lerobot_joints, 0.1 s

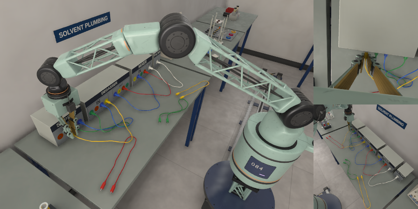R joints 57 57 58 0 65 33, 587 -851 888, 0 0 -100, -100 -1 0, 12. Torso joints 41. Camera 959 -192 1651, -67 -37 -65, -52 85 5
{"j1.pos": 56.8, "j2.pos": 57.3, "j3.pos": 57.5, "j4.pos": 0.0, "j5.pos": 65.1, "j6.pos": 32.8, "grip.pos": 7, "t1.pos": 40.8}

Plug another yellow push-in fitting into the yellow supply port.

{"j1.pos": 56.9, "j2.pos": 57.6, "j3.pos": 56.8, "j4.pos": 0.0, "j5.pos": 65.5, "j6.pos": 32.7, "grip.pos": 0, "t1.pos": 40.8}
